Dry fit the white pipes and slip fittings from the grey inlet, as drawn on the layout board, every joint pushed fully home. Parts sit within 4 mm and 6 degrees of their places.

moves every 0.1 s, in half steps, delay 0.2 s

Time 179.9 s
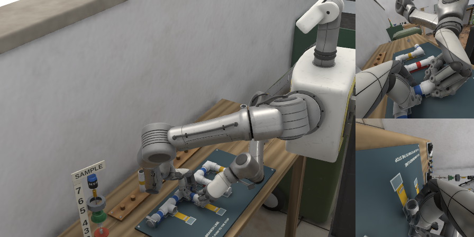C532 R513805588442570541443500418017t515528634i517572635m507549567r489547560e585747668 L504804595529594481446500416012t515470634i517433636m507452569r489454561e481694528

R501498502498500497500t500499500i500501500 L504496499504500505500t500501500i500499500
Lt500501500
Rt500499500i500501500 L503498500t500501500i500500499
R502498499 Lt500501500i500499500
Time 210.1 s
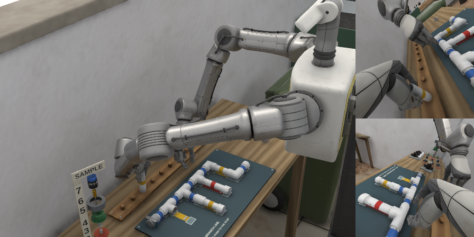C532 R502789627529594481443500418019t514526634i516574635m507547580r489543571e550675683 L455790610492600503466500406018t515474634i517427636m507453579r489456571e479689523

Rt500503500i500497500m499500500r500501500 Lt500501500
Rt500499501i500503501m500500501r500500501 Li500504500
Ri500502500 Li501506500
Lt501494499i501505498
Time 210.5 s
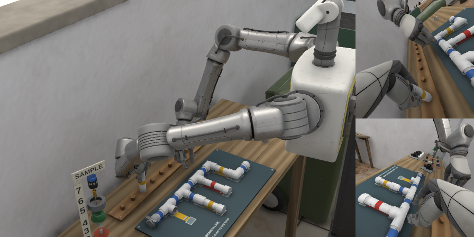C532 R503789627528594481443500418014t515529634i517571635m506547580r489544571e550675683 L455790610492600503466500406015t515473634i517432636m507453579r489456571e479690523

Ri499501500 L503498498t501488498i501510497m500500498r500500497
L503480498t502484497i502513495m500500497
L505460496t501485496m500500497r500500497
L515442487499500498500t501485496i502515495m500500497r500500497
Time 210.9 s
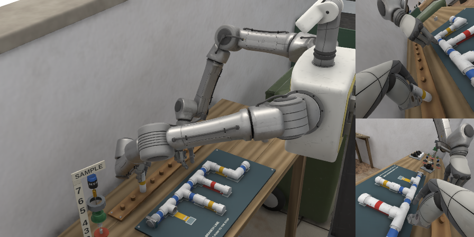C532 R503789627529594481443500418016t515528634i516574636m507547580r489544571e550675683 L455790610492600503466500406012t515472634i517434635m507453578r489456569e479690523

R504498499 L529438472498502497500t501485496m500500497r500500497
L546442457497506492500t501485496m500500497r500500497
L556452445496508491500t501485496i502514495m500500497r500499497
L566470435495510489500t501485497m500500497r500499497
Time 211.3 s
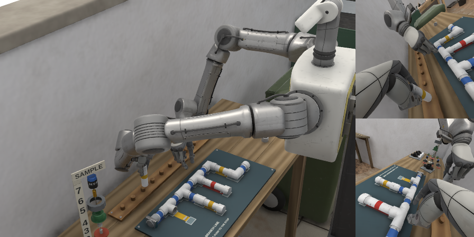C532 R503789627529594481443500418017t515528635i516574636m507547580r489544571e550675683 L459778606493600502465500406012t515471634i517435635m507453574r489456566e478679518

R500500497 L574486429495510486500t501485497m500500497r500499497
R489502481 L579500428494510485500t501485496m500500497r500499498
R475502459 L582512429492510486500t501485496m500499498r500499498
R461504439 L584522429492510486500t501485496m500499498r500499499
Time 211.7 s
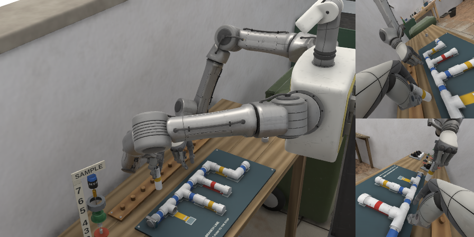C532 R502789626529594481443500418017t515528635i516574636m507547580r489544571e550675683 L474773592501600499459500409012t515472634i517435635m507453570r489455562e478670506

R451506429 L583526427493510487500t500485496m500499499r500499499
R447506420 L582526429493510487500t500485496
R446506415 L583526430492512486500t500485496
R445506417500500503500e471542422 L584526432492512486500t500485496
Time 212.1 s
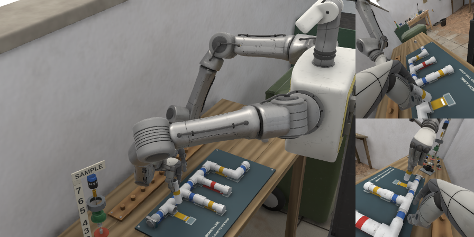C532 R493791613529594481443501418017t515528635i516574636m507547580r489544571e543678673 L491778576510599494452500412012t515471634i517435635m507452568r489454560e480670497

R445506417e482554427 L582528436492510489500t500485496
R446508418e488566425 L569528445493508490500t500485496
R451512425e494574423 L553530457493508490500t500485496i502514496
R465524449e505578435 L517530485t500485496
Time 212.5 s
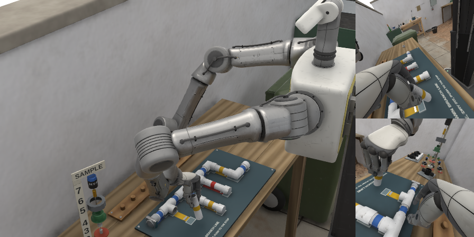C532 R480792594529594481443501418017t515528635i516574636m507547580r489544571e537686656 L509784561518598488445500416012t515471634i517435635m507452568r489454560e482672490

R482534471e514578451 L482530513t500485496
R495540489e520576463 L463524531t500486496i503515495
R503540498e522570469 L460518534501500502500t500486497
R510526500e518548480 L462518530507500510500t500486497
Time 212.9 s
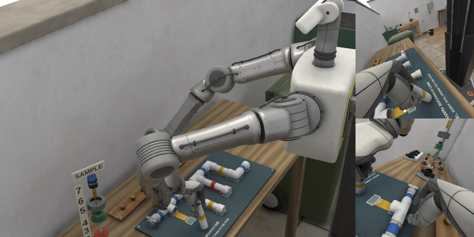C532 R473800584529594481443500418017t515528635i516574636m507547580r489544571e538705641 L509791560521597485443500418012t515471634i517434636m507452568r489454560e482679493

R512512496e510526490 L466522525513500518500t500485496
R510502497e505514494 L472526520514500522500t500485496
L476532518512500521500t500485496
L477536519t500485496i501514495
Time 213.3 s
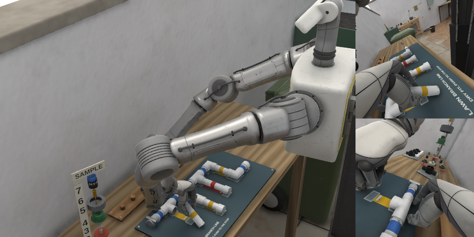C532 R474804583528594480443500418017t515528635i516574636m507547580r489544571e540710640 L501796566513599491443500418012t515471634i518434636m507452568r489454560e482683494

L478536518500500500500t500485496
R504498502 L485522513492500489500t500485496
L494508509487500482500t500485496
L500500503491498487500t500485496
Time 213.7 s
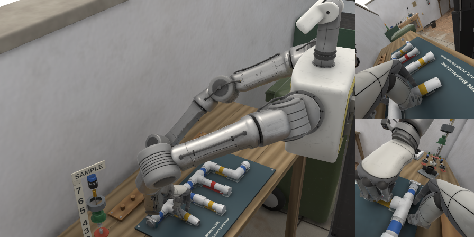C532 R474804584528594481443500418017t515528635i516574636m507547580r489544571e540710640 L495804570511599493443500418012t515471634i517435635m507452568r489454560e482691498

L503498500t500485496
Lt500485496
Lt500485496
R506496501 Lt500485496
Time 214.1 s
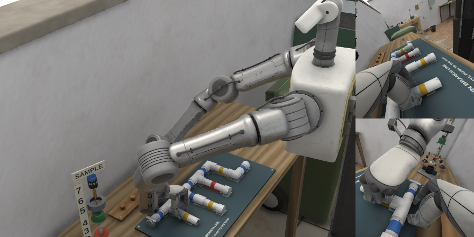C532 R474804583528594481443500418017t515528635i516574636m507547580r489544571e540710640 L495804570517598489443500418012t515472634i517435635m507452568r489454560e482691501

Lt500485496
Lt500485496
R508496501 L500500503500498500500t499485496
L497500507500496500500t499485496
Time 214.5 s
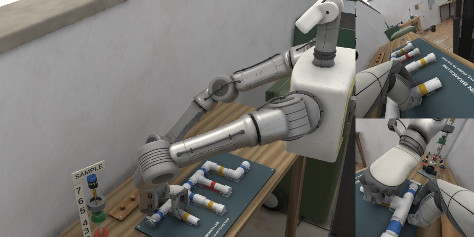C532 R474804583528594480443500418017t515528635i516574636m507547580r489544571e540710640 L495804570517598489443500418012t515471634i517435635m507452568r489454560e482691501

L494498509500496500500t499485496
R506498501 L493498510t499484496
L491500511500498500500t499484496
L490498510t499485496
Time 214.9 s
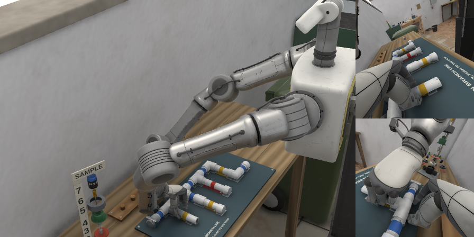C532 R474804583528594481443500418017t515528635i516574636m507547580r489544571e540710640 L494804571518598489445500416012t515472634i517435635m507452568r489454560e482692502

L489498508t499485496
L490498510t499485496
L491498509t499484496
L493498507t499484496
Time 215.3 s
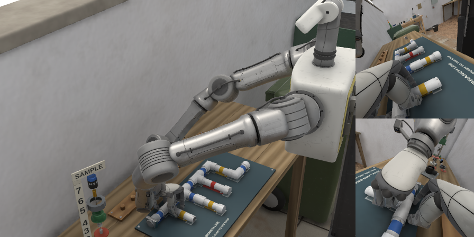C532 R474804583528594481443500418017t515528635i516574636m507547580r489544571e540710640 L491804573518598489446500416012t515472634i517435635m507452568r489454560e481692503

L496498505t499484496
Lt499484496
R502496503e506518491 Lt499484496i502513496
R501496504e509524489 L503498500t499484496
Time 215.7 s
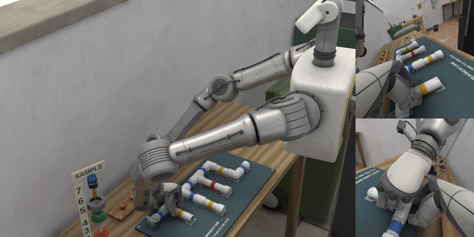C532 R474804584528594481443500418017t515528635i516574636m507547580r489544571e540710640 L490804574518598489446500416012t515471634i517435635m507452568r489454560e481693505

R501498504 Lt499485496
Lt499485496i503514495
Lt499485496
Lt499485496
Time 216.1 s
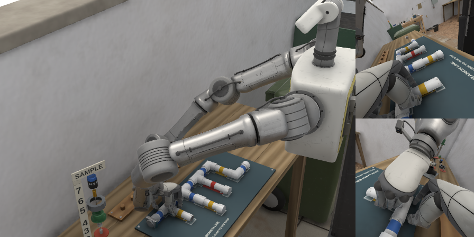C532 R473804584528594480443500418017t515528635i516574636m507547580r489544571e541712640 L489804574518598489446500416012t515471634i517434635m507452568r489454560e481693504

Lt499485496i501513496
Lt499485496
Lt499485496
Lt499485496i502514495
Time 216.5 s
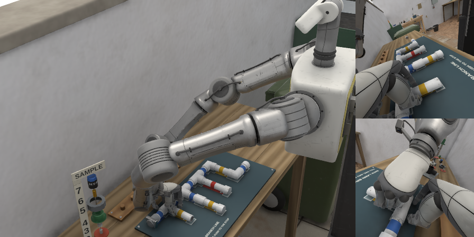C532 R473804584528594480443500418017t515528635i516574636m507547580r489544571e541712640 L489804574518598489446500416012t515471634i517434635m507452568r489454560e481693504

R508496501 Lt498485496
R510494503 Lt498485496
Lt499485496i502513496
Lt499485496
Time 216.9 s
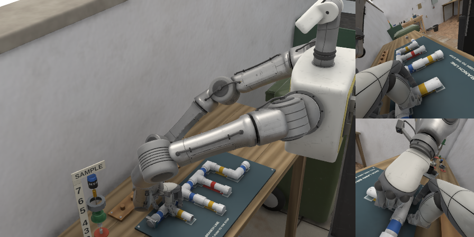C532 R474804584528594480443500418017t515528635i516574636m507547580r489544571e541712640 L489804574518598489446500416012t515471634i517434635m507452568r489454560e481693504

Lt498485496
Lt498485496i502514496
R502488503t500498500i500502500 L503498500500500503500t499492498i501507498
R496468508t499494500i500505500 L503498500501500504500t500501500i500501500
R492452516501500502500t499491500i500509500e493478517 L503498500504500505500i500499500
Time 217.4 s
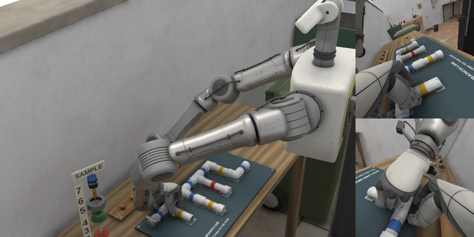C532 R474804584528594480443500418017t515528635i516574636m507547580r489544571e541711641 L489804574518598489446500416012t515471634i517434636m507452568r489454560e481692504

R492446526502498503500t498490500i500510500e492470526
R500456547505494506500t499492500i500508500 Lt500501500i500499500
R511470573507488513500
R522486595510484517500 Lt499505500i499495500m500500501r500500501
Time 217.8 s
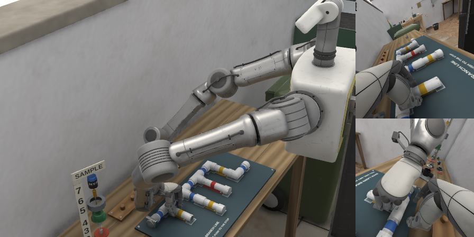C532 R471796587527595482444500417029t513519635i516583636m507547580r489544571e539705646 L489804574515598491446500416015t515473634i517432636m507452568r489454560e481692503

R527494606511482519500 Lt499507500i500489499m500500502r500502505
R533496604510480520500 L502486503t499508500i500488500m500501508r500503507
R544498599510480520500 L498468504t499505500m500500506r500503507
R558498591511480522500 L486452505499500498500t500501500m499500507r500501506
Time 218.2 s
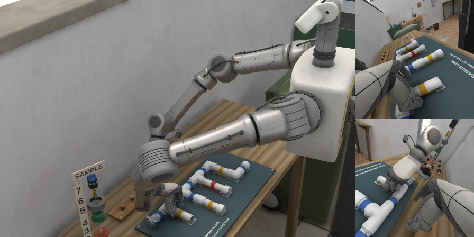C532 R474792606517598491453500412036t513515635i516587636m507547580r489544571e542696663 L489804574515598491446500416022t514477634i516427636m507452569r489454562e481693503

R569498586511480522500 L475444506496502495500t500499500m499501505e490460520
R579498581508482521500 L456448507492502489500m500501504
R586498578505482521500 L431460508486504481500m500500502r500500501
R591500575505480521500 L424472508484504477500m500500501
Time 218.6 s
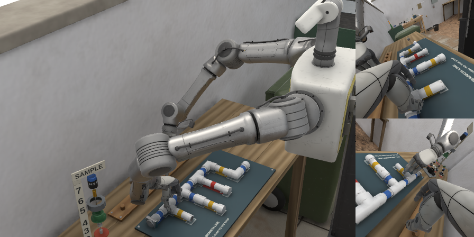C532 R486792629498600501468500405036t513515635i516587636m507547580r489544571e556690688 L485794575518598489445500416029t513481634i517419636m506453578r489457570e479684506

R593502574506480523500 L430480506485504479500m500500501
R593502574505480524500 L454488504489502485500
R593500574502480523500 L483494500
R593500574502482523500
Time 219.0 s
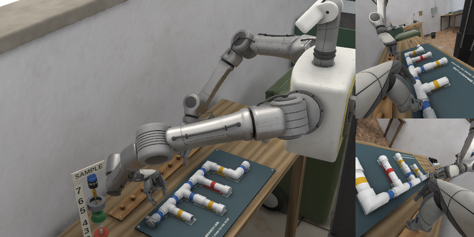C532 R505792646480598504482500402036t513515635i516587636m507547580r489544571e577689705 L470788576532592478443501418028t513480634i517419636m507453580r489457571e479688519

R593500574502482523500
R591502575501480522500
R590504573499480523500
R592506569499482523500
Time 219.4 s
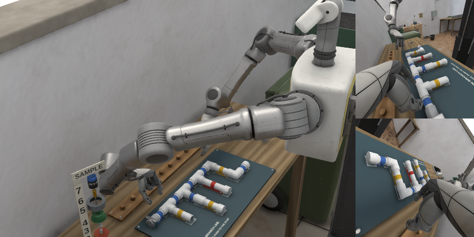C532 R521792660464593502494500400036t513515635i516587636m507547580r489544571e599692714 L469788576534591477443500418029t513480634i517419636m507453580r489457571e479688520

R597506566499482523500
R601506558498480524500
R604508548496480525500
R606508544495482524500
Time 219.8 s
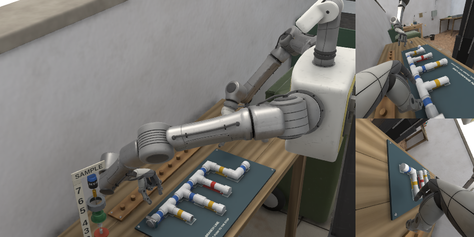C532 R541793675449586496509500400036t513515635i516587636m507547580r489544571e627695718 L469788576533591477443500418029t513480634i517419636m507453580r489457571e479689520

R609510542495482524500 L500498497
R608512540493482525500e571494486
R608512540493482525500
R604510538492482523500
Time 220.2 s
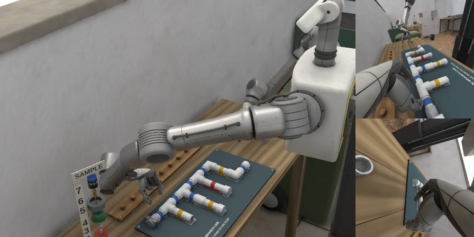C532 R566794686434573483525500403036t513515635i516587636m507547580r489544571e653695715 L469788576533592477443500418029t513480634i517419636m507453580r489457571e479689520

R600508536492482520500
R587508531493484517500
R572508525493488515500
R549506516495492511500
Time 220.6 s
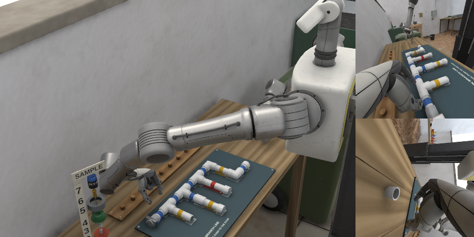C532 R585795693427562471537500407036t513515635i516587636m507547580r489544571e661695713 L469788576533591477443500418029t513480634i517419636m507453580r489457571e479689520

R522502506
hold
R499498496500500500500
hold
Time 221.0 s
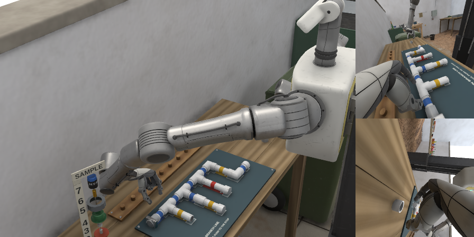C532 R596796698424554464542500409036t513515635i516587636m507547580r489544571e663697711 L469788576533592477443500418029t513480634i517419636m507453580r489457571e479689520

hold
hold
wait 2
R498498497
R496500495 L499498496
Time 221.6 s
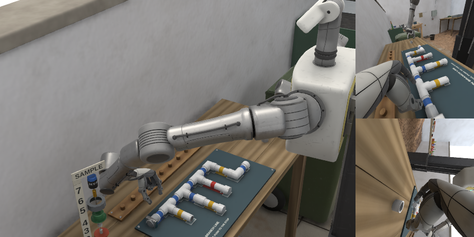C532 R596796697424554464542500409036t513515635i516587636m507547580r489544571e663697711 L469788576533591477443500418029t513480634i517419636m507453580r489457571e479689520

hold
R499498496
L502500496
hold
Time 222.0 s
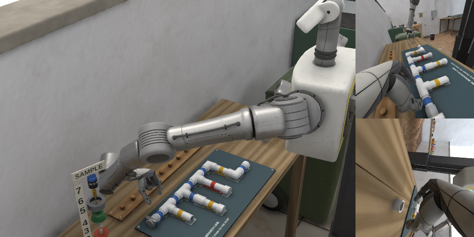C532 R595797697424554464542500409036t513515635i516587636m507547580r489544571e663697711 L469788576533591477443500418029t513480634i517419636m507453580r489457571e479689520

R502504499t501506500i500497500 L505504504t500497500i499504500
R502516499t501508500i500495500 L511512519t501495500i500506500
R500528497i500495500 L519522533t501495500i500507500
R499538496t501504500i500494500 L524534540t501496500
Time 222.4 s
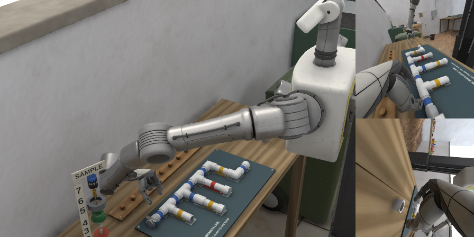C532 R596798697424554464542500409030t513520635i516584636m507547580r489544571e663699711 L470789578533591477443500418025t514478634i516422636m507453580r489457571e479690521

R500540497t501503500i500494500 L519542533t500499500i500502499
R502532496t501504500i500494500 L512544516t500496499i500506498m500500499
R502520496t501505500i500493500 L504540502t500499500i499500500m500499500
R502508496502500499500t501505500i500493500 L504536495i500499500m500500501
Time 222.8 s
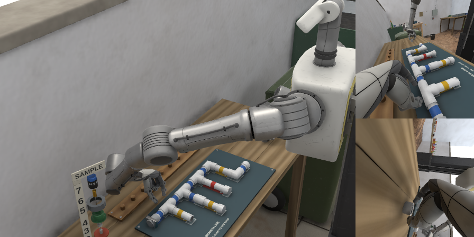C532 R595806697424554464543500409023t514524635i516578636m507547580r489544571e661705710 L473797585534591477443500418019t514475634i517426635m507453580r489457571e481696527

Rt501505500i500493500 L507526493t500495499i500504499m500500499r500500499
Rt500505499i500494499m500500499 L510514493t500499500i500499500m500500501r500500501
Rt501511497i502490497m500500497r500500497 L508504494r500500501
Rt501516496i502485495m500500496 Lm500500501
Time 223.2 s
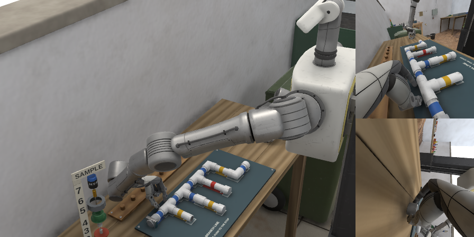C532 R596808697424554464543500410017t515527635i516573636m507547580r489544571e660707709 L474804585534591477443500418014t515471634i517429635m507453579r489457571e484704529

Rt501515496r500500497 L502498496i500499500
Rt501516496i502484496m500500497r500500497
R500488497t501516496m500500497r500500497
R500468497t501516496m500500497r500500497
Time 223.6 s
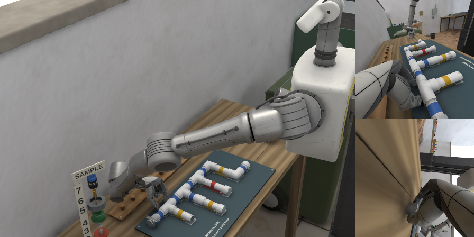C532 R596808697424554464543500410016t515528634i516572635m507547576r489544568e660707709 L474804584533592477443500418017t515472634i517426635m507453581r489457572e484704529

R496450495t501516496m500500497r500501497 Lt500497500i500502500m500500499r500500499
R490440493500502497500t501515496m500500497r500501497 Lt500493499i500506499m500500497r500499498
R471440484503506493500t501515496m500500497r500501497 Lt501491498i501508498m500500496r500500497
R445452471506510488500t501515496m500500497r500501497 Lt500498499i500503499r500500497
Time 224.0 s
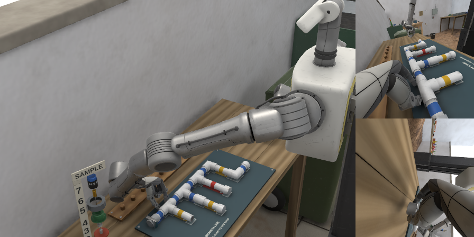C532 R595801697424555465542500409016t515528634i516573636m507547572r489544564e662702710 L474804584533591477443500418015t515471634i517427635m507453580r489457571e484704529

R422464460507514483500t501515496m500501497 Lt499501500m500500497r500500497
R408472455508516480500t501515496r500501499e465482516 Lt499507502i499494502m500500502r500500503
R405476450506518478500t500515496r500501499e453490517 Lt499506501m500501504
R407478446506518478500t500515496 Lr500500503
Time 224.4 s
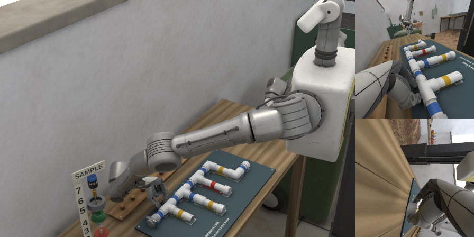C532 R579791689429566476533500406016t515528634i516573636m507548568r489546561e659692714 L474804584533591477443500418011t516468634i517430634m507453576r489457568e484704529

R411480438506518478500t500515496 Lm500500502
R420484430505518476500t500515496
R430488420504518478500t500515496
R438490411504518478500t500515496
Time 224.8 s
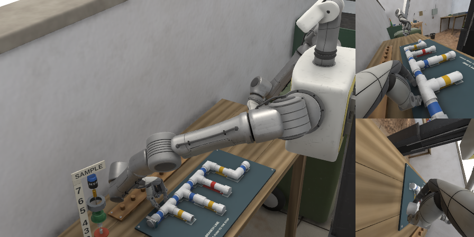C532 R562789679437577487521500402016t515528634i516573636m507548568r489546560e651691716 L474804584533591477443500418016t515472634i516427636m507454580r489457571e484704529

R441492405502518476500t500515496
R441494402500520476500t500515496
R443494401500520476500t500515496
R444494402500518476500t500515496
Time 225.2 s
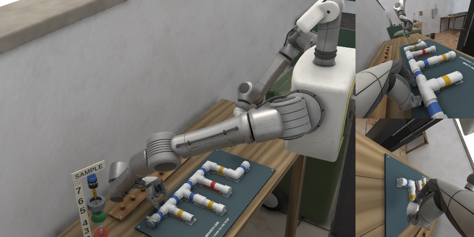C532 R547788658452588498505500400016t515528634i516572636m507548568r489546560e625691719 L474804584533591477443500418016t515472634i516426636m507454580r489457571e484703529

R443494403500518476500t500515496
R444494405498518474500t500515496
R444494405497518475500t500515496
R444496405497518475500t500515496
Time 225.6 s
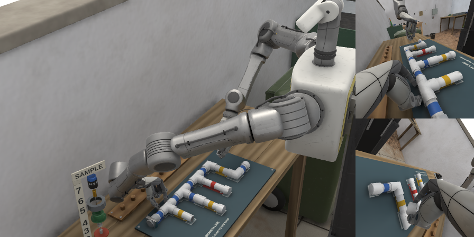C532 R535788638469595503491500400016t515528634i516572636m507548568r489546560e590683713 L474804584533591477443500418016t515472634i516426636m507454580r489457571e484703529

R448496404495518476500t500515496
R450498403496518478500t500515496
R456500401495518479500t500515496
R463502401494520477500t500515496
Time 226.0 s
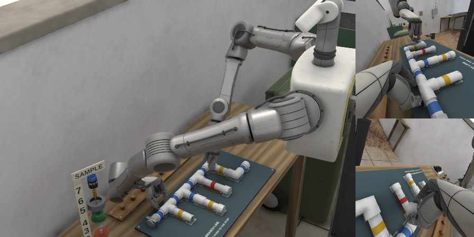C532 R525788620486599503480500402016t515528634i516572636m507548568r489546560e568679701 L474804584533591477443500418016t515472634i516426636m507454580r489457571e483703528

R472506399492520479500t500515496
R481510398492518479500t500515496
R485512397490518480500t500515496
R488512398489518481500t500515496
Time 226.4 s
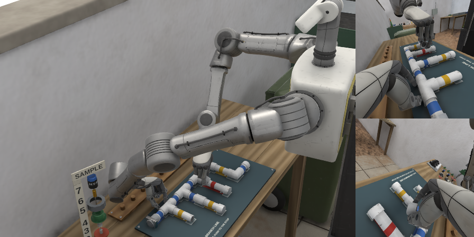C532 R518790598503600500466501406016t515528634i516572636m507548568r489546560e550679682 L474804584533592477443500418016t515472634i516426636m507454580r489457571e483703528

R488514398489518481500t500515496
R488514398489518481500t500515496
R487514401487518482500t500515496
R489514407487518482500t500515496
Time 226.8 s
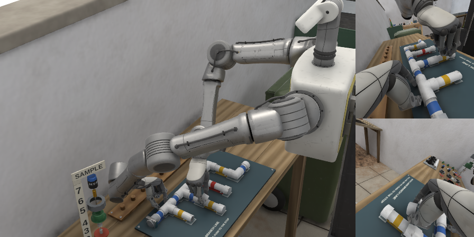C532 R515793575519598491454501411016t515528634i516572636m507548568r489546560e540686665 L474804584533592477443500418016t515472634i516426636m507454580r489457571e483703528

R490518428489516485500t500515496
R491522464t500515496
R493524493497504500500t500515496
R493526507t500515496
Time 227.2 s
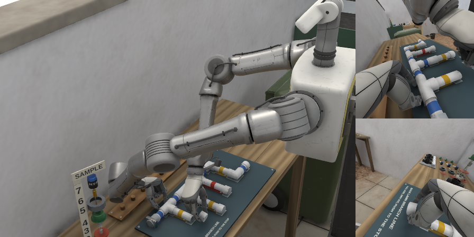C532 R512797557530594481444501417016t515528634i516572636m507548568r489546560e537694651 L474804584533592477443500418016t515472634i516426636m507454580r489457571e483703528

R491524511498500501500t500515496
R488520511t500515496
R487516512t499515496i502483495
R483510515t499515496
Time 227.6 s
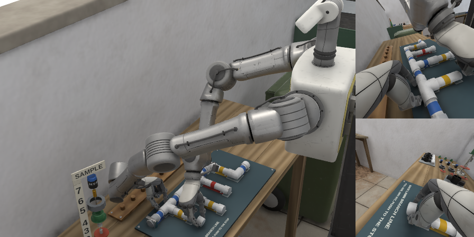C532 R509803558530593480443500418016t515528634i516572636m507548568r489546560e539702649 L474804584533592477443500418016t515472634i516426636m507454580r489457571e483703529

R487504512t500515496
Rt500515497
R501500504t500515497i503484496
Rt500515497
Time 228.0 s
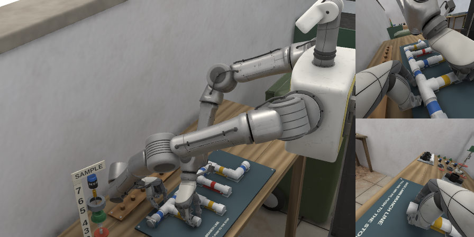C532 R506804560530593480443500418016t515528634i516572635m507548568r489546560e539703649 L474804584533592477443500418016t515472634i516426636m507454580r489457571e484703528

Rt499515496
Rt499515496
Rt500515496
Rt500515496
